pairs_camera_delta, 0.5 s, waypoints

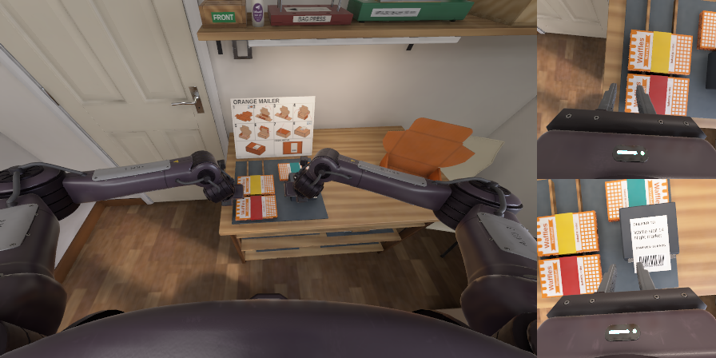R 108 52 708, -2 19 98, 100 -4 3, 35. L -143 63 699, -3 18 98, 100 -5 4, 35. Base. Head 0 52. Camera 708, 0 -62 -78

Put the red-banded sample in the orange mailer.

R: position x=+2 y=-1 z=+2 rotation rx=-0.1 ry=-0.1 rz=+0.0 | L: position x=+2 y=-1 z=+2 rotation rx=-0.1 ry=-0.1 rz=+0.1 | base forward=-8 left=+10 turn_left=+0.7
